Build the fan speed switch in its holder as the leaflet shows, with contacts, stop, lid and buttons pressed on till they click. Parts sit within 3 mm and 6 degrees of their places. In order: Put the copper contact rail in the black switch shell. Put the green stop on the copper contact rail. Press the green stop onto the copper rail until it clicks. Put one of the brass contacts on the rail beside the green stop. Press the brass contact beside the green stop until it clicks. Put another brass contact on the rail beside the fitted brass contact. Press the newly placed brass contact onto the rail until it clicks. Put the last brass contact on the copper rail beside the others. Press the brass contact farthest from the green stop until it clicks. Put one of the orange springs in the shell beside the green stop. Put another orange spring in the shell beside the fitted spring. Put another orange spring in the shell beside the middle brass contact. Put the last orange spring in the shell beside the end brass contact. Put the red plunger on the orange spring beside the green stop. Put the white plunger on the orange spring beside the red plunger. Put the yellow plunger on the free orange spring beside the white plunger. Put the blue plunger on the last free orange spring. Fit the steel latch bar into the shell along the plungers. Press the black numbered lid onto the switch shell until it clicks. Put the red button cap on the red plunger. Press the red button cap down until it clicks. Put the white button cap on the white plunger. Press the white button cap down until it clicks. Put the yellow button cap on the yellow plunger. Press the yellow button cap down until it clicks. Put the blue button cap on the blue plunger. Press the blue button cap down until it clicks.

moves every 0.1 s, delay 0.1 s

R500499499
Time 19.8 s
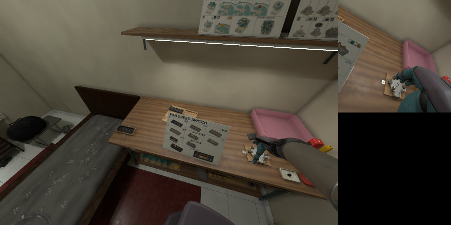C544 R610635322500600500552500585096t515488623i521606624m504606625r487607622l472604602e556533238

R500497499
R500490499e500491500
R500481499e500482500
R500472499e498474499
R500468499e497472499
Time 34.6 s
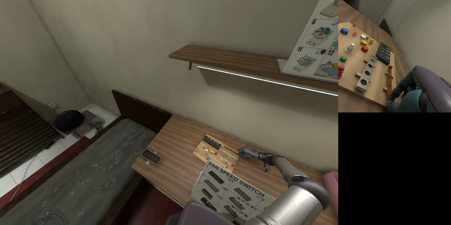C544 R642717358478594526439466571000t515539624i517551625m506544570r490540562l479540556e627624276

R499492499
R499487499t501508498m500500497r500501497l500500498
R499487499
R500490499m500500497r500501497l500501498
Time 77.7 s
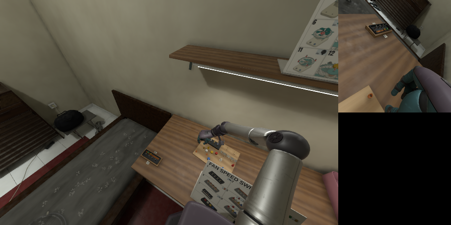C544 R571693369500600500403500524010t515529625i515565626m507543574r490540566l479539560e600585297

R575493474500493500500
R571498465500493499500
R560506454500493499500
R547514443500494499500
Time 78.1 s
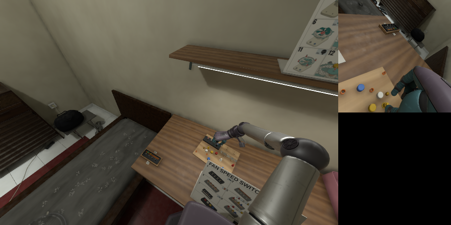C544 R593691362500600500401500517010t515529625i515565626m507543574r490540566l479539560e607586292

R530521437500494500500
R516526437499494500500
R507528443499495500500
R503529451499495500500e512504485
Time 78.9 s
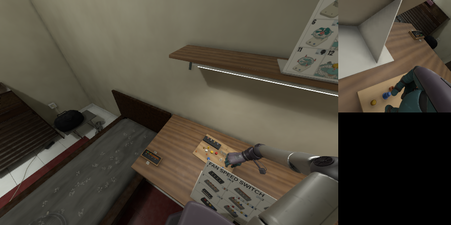C544 R607707328500600500400500505010t515529625i515565626m507543574r490540566l479539560e619588278

R500510495
hold
hold
hold
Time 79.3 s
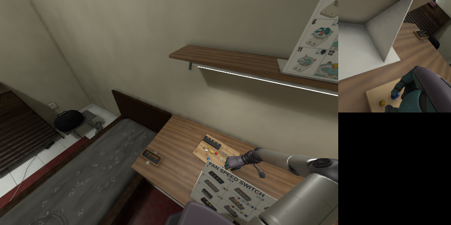C544 R607711327500600500400500504010t515529625i515565626m507543574r490540566l479539560e620590278

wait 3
R499500500
hold
hold
R499506498
R498513497
R498518497
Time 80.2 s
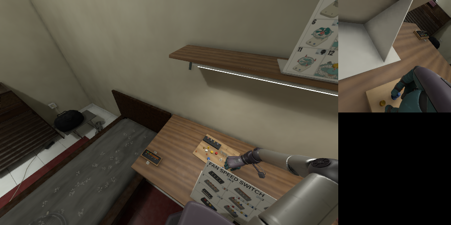C544 R607712327500600500400500504010t515529625i515565626m507543574r490540566l479539560e620590278

R499518498
R499515499
R500511499
hold
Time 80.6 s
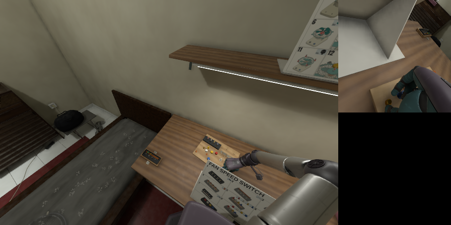C544 R606718326500600500400500504010t515529625i515565626m507543574r490540566l479539560e621595279

hold
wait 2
Rt500505500i501494500
hold
Rt500505500i501494500
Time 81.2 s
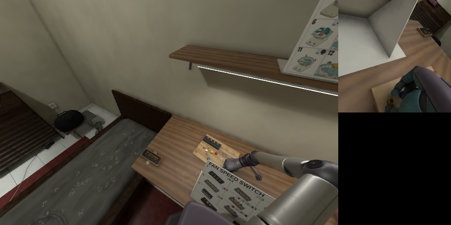C544 R606719326500600500400500504006t515532625i515562626m507543574r490540566l479539560e621596279

Rt500505500i501494500
Rt500503500i500495500
Rt500504498i500495498m500500499r500500499l500500499
Rm500500497r500500498l500500498
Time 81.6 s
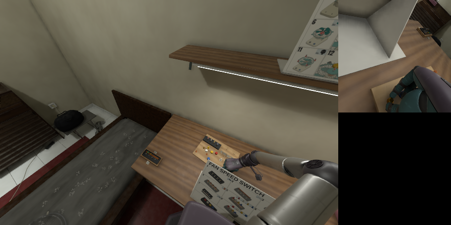C544 R606719326500600500400500504002t515534625i516558627m506543574r490540566l479539560e621596279

R499497500t501505498i501496498r500500497l500500497
R499491500m500500497r500500497
R499483500m500500497l500500498
R499474505
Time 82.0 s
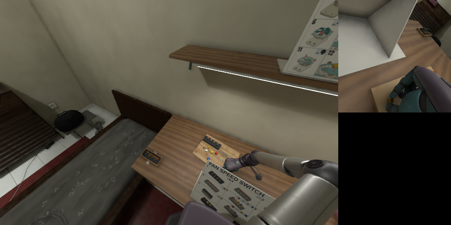C544 R606718326500600500400500504002t515534624i516558626m507544570r490540563l479540557e621594279

R499467513500502500500t500504499r500501499
R498466530500503500500
R496472548500505500500
R491481563500505500500
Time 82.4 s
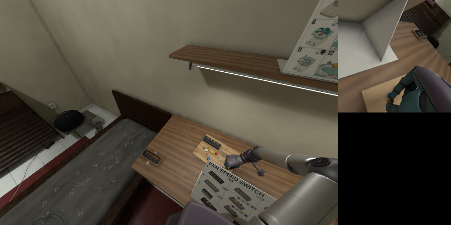C544 R606709330500600500400500506002t515534624i516558626m507544569r490540562l479540556e619589279

R483490570500506500500
R471496569500506500500
R457499562501506500500
R444499552501506500500e470508534
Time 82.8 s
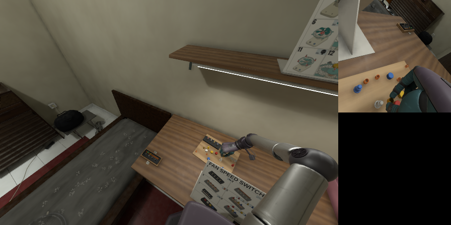C544 R600704355500600499401500513002t515534624i516558626m507544569r490541561l479540556e611595292

R435499543501507500500
R429499535501507500500
R427499528501507500500
R424499523501506500500
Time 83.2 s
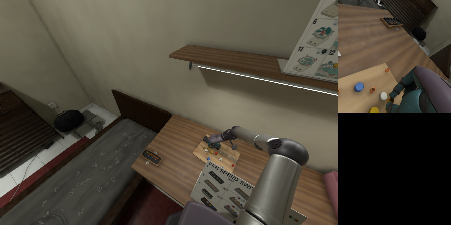C544 R582704368500600499402500519002t515534624i516558626m507544569r490541561l479540556e603595300

R423499519500506500500
R422499514500506500500
R422499511501507500500
R422499506501507500500
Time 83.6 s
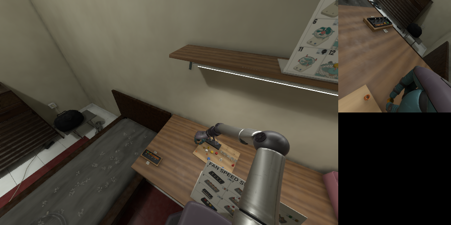C544 R553704376500600499404500527002t515534624i516558626m507544569r490541561l479540556e589593308

R421499502501506500500
R421499498501506500500
R421499493501506500500e456491513
R422499487500506500500
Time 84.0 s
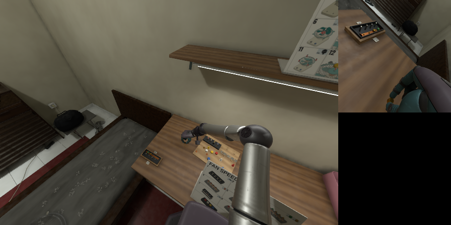C544 R530704377500600500406500533002t515534624i516558626m507544569r490541561l479540556e580591312

R423499482500507500500
R424499477500507500500
R426499473501506500500
R429499469501506501500
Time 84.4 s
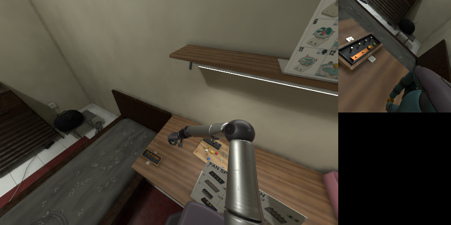C544 R505704372501600499409501540002t515534624i516558626m507544569r490541561l479540556e565587315

R434500467501506501500
R442503467500505500500
R450508470500505500500
R461515476501504500500
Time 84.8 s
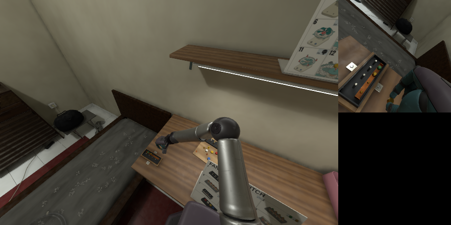C544 R482705362500600500411500546002t515534624i516558626m507544569r490541561l479540556e551585315

R473521483501503500500
R484521490
R492518494500501500500
R497513497
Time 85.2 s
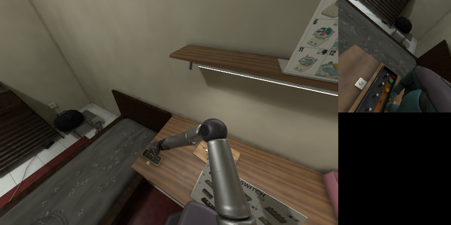C544 R472711356500600500413500550002t515534624i516558626m507544569r490541561l479540556e543589317

hold
hold
hold
hold
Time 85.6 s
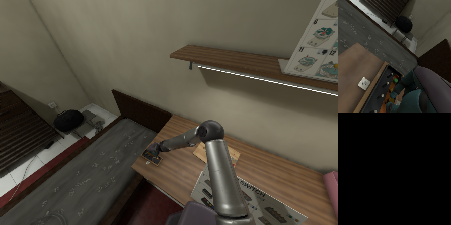C544 R471714356500600500414500550002t515534624i516558626m507544569r490541561l479540556e543592318

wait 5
R501499498
hold
hold
hold
hold
R500499498
hold
R500501498
R500504498
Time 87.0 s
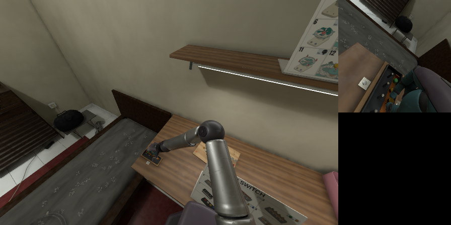C544 R471714355500600500414500550002t515534624i516558626m507544569r490541561l479540556e543592318

R500506499
R500506499
R501504499
hold
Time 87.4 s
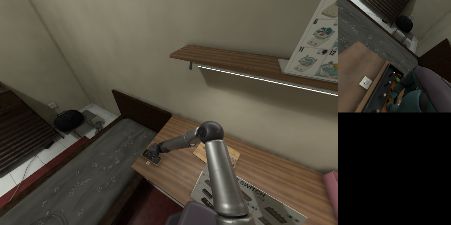C544 R471716355500600500413500550002t515534624i516558626m507544569r490541561l479540556e543594319

R501501499
hold
hold
hold
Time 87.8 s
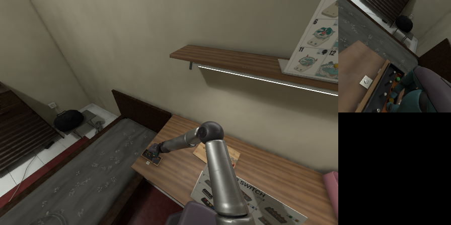C544 R471717355500600500414500550002t515534624i516558626m507544569r490541561l479540556e543594319

Rt500502499i500497499
Rt500501500i500499500
Rt500498500i500502500
Rt500497500i500503500
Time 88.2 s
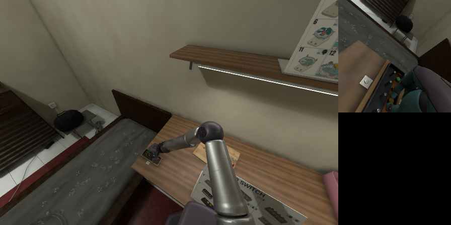C544 R471717355500600500414500550003t515533624i516558626m507544569r490541561l479540556e543594319

Rt500498500
Ri499503500m500500501
R500496499t500501500m500500502r500500502l500500502
R500490499t500501500m500499503
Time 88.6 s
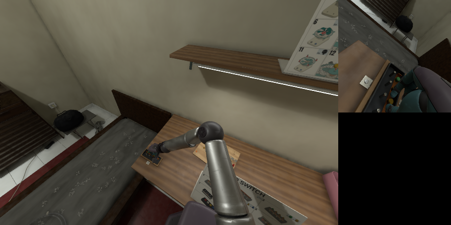C544 R471717355500600500414500550006t515531624i516561626m507544569r490541561l479540556e543594319

R502487498m500499503l500499502
R508489496m500500502r500500502l500500502
R512494494m500500502
R512498494m500501502r500500502
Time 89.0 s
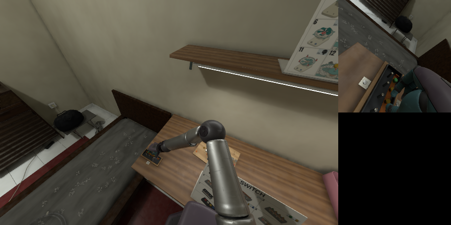C544 R472713355500600500414500550006t515532624i515562626m507543573r490540564l478539558e544592318

R509501495
R505503497
R502506498
R500508499
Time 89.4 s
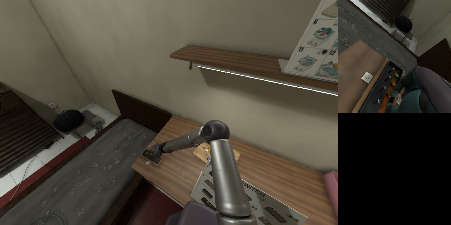C544 R475714354500600500414500550006t515532624i515562626m507544574r490540566l478540559e547591318

R499509500
R499512499
R500513499500500500500
R501513498
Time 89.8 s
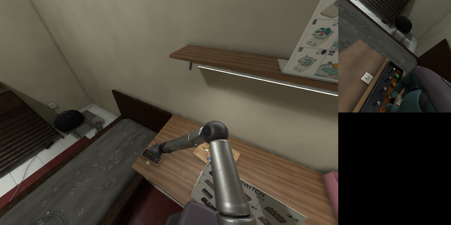C544 R473715355499600501414499550004t515532624i516559624m507544574r490540566l478540559e547594319

Ri499505502
Ri499507502
Ri499508503
Ri498510503
R504510496i498511503
R504502496i498512503
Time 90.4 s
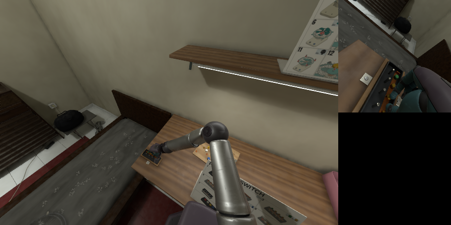C544 R473716356499600501414498550003t515532624i516556624m507544574r490540566l478540559e548595320

R504491496t500497500i498516503
R510477498499504499500i498516503
R519464502500509499500i498513502
R538464505500518500500i500497499
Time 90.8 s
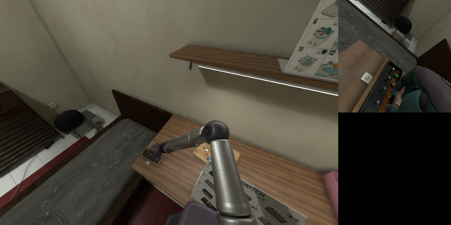C544 R475712354499600500415500552013t515530624i514572627m507544574r490540566l478540559e549588317

R554474508500526500500i501492499e529470486
R566487510500533500500i501492499e536483490
R570494511500536500500e537489491
R572498511500537499500e534491491
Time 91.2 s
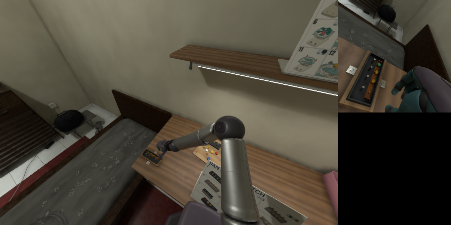C544 R489704357499600500430499571011t515529624i515566626m507544574r490540566l478540559e557581314

R572499511500537499500
R572499512500537499500
R572500511500537500500
R572500512500537500500
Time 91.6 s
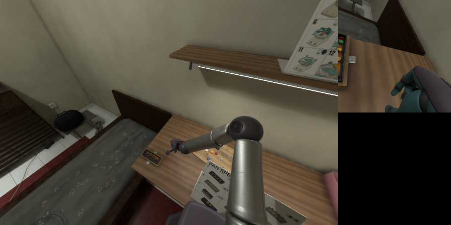C544 R516704362500600500471500596010t515529624i515565626m507544574r490540566l478540559e570578310

R572500511500537500500
R572499512500537499500e512496494
R572499512500537499500e511498495
R571501511500537499500e510501497
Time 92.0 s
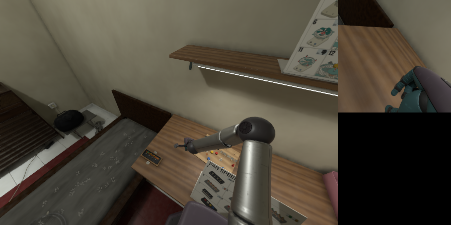C544 R537704366499600500508500600010t515529624i515565626m507544574r490540566l478540559e573577308

R570502511500536500500
R565504510500534500500
R559506509500531500500
R549510507500526499500
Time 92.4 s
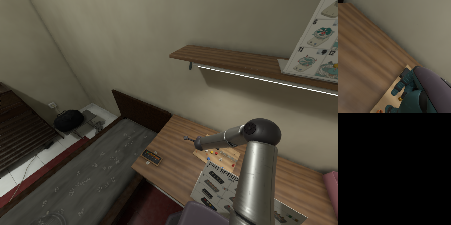C544 R562705371499600500551500586010t515529624i515565626m507544574r490540566l478540559e578578307

R539512506500521499500
R527513503500516499500
R516512502500512500500
R507509500
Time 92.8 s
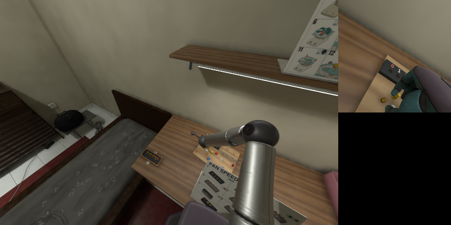C544 R574708373500600500569500572010t515529624i515565626m507544574r490540566l478540559e579582309

hold
hold
hold
hold
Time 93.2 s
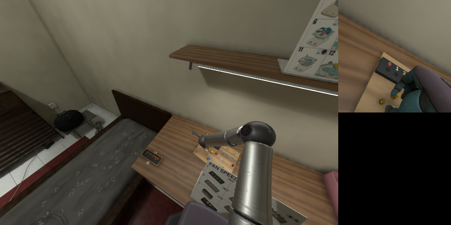C544 R576711373500600500573500568010t515529624i515565626m507544574r490540566l478540559e579584310

R500506501
R500512503
R499517503
R499518503
R499515500
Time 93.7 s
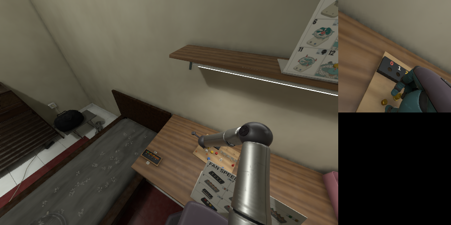C544 R576714374500600500573500568010t515529624i515565626m507544574r490540566l478540559e579587311

R500511500
hold
hold
hold
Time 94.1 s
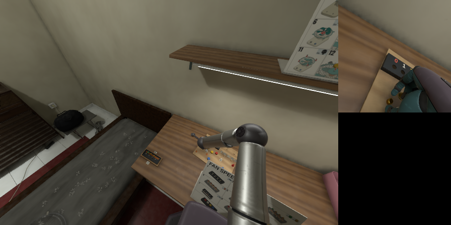C544 R575718375500600500573500568010t515529624i515565626m507544574r490540566l478540559e578591313

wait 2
R500499499500501500500t500504500i501493500
hold
Rt500504500i501493499
Rt500504500i501493499
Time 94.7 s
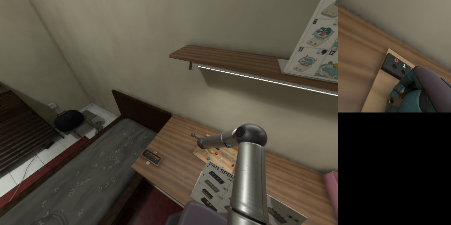C544 R575719375500600500574500567004t515532624i516559626m507544574r490540566l478540559e578591313

Rt500504500
Rt500503499i500496499m500500499
Rt500504498m500500497r500500498l501500498
R500498499r500500497
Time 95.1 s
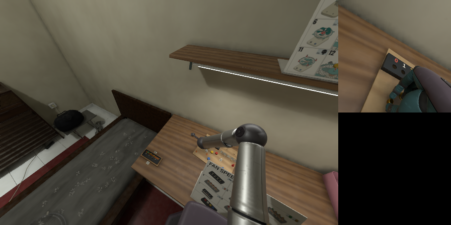C544 R575719375500600500574500567003t515533625i516557626m507544574r490540566l478540559e578591313

R500495499t501504499m500500497l500500497
R500487499m500500497r499500497
R499479498
R492470496500504500500
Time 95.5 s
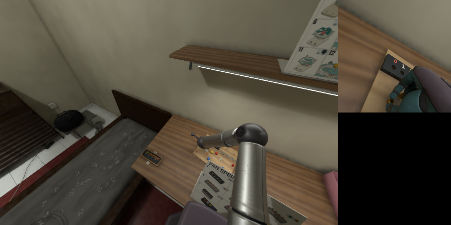C544 R575717375500600500574500567002t515533624i516557626m507544570r490540562l478540556e578590313

R481466493500509500500
R462468490501516499500
R446476486501521499500
R433486484500524499500
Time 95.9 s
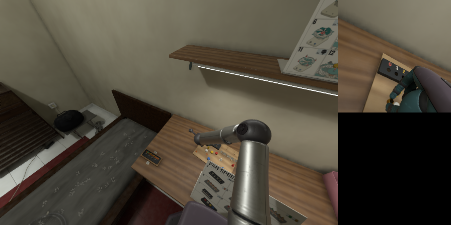C544 R568706373500600501581499559002t515533624i516557626m507544569r490540561l478540556e575583311

R427493482500526499500
R424498481500527499500
R423500480500527499500
R423500480500527499500
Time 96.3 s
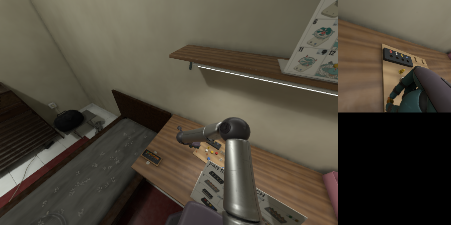C544 R544704368501600501595498532002t515533624i516557626m507544569r490540561l478540556e561584314

R424500480500527499500
R424499480500527499500
R424500480499527500500
R425500481499526500500
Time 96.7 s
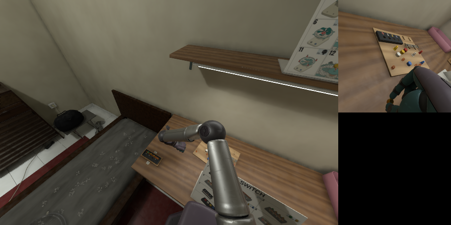C544 R516704361503600501600497498002t515533624i516557626m507544569r490540561l478540556e540595319

R426500481499526500500
R429501482500525499500
R434502483500523499500
R443507484500521499500
